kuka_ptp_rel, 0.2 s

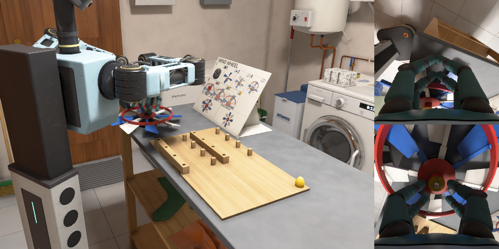R joints 89 15 -91 90 -92 88 -110, 451 7 77, 0 0 -100, 100 8 0, 38, tips 19 -27 131, 19 27 131, -19 27 131, -19 -26 131. L joints 109 42 -125 94 -67 62 33, 501 184 45, -3 -17 -99, 99 -15 0, 0, tips 19 5 130, 19 -8 130, -19 -6 130, -19 7 130. Torso joints 687. Base. Camera -609 -862 553, 78 50 -37, 54 -84 0

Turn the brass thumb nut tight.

R: PTP_REL {A1 0.02, A2 -1.08, A3 -0.01, A4 -2.25, A5 0.19, A6 -0.01, A7 -21.24}
R: GRIP(38.2)
